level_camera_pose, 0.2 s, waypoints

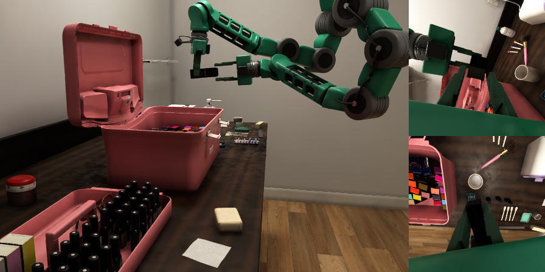R -33 65 1450, -7 100 -1, -12 0 99, 24. L 45 46 1435, -97 9 23, 10 99 1, 45. Base. Camera 1086, 0 21 98, 100 -1 0
R492516612493600499488500599024 L511511609403509523510599501045 B500500500

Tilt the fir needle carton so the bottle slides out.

R492516613493600499488500599022 L511511613403509523510600501045 B500499500
